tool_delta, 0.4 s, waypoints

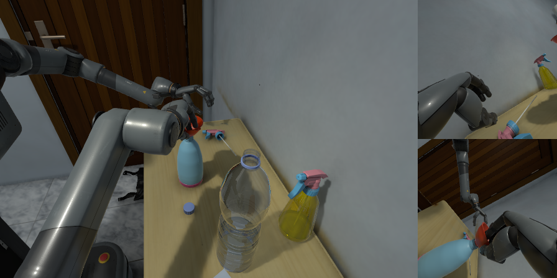R -60 337 481, 33 83 45, -18 -41 89, 3, tips 17 34 123, 24 55 125, 6 51 123, -13 55 122. L -13 440 795, 64 62 -46, -69 73 3, 36, tips 17 -20 123, 26 -73 125, 6 -73 124, -15 -73 121. Camera 1302, 1 60 80, 100 -1 0

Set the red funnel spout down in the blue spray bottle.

R501498500500500500521t500488500i501514500m500516501r499514499 L500500500500500500501t500500500i500500500m500500500r500500500
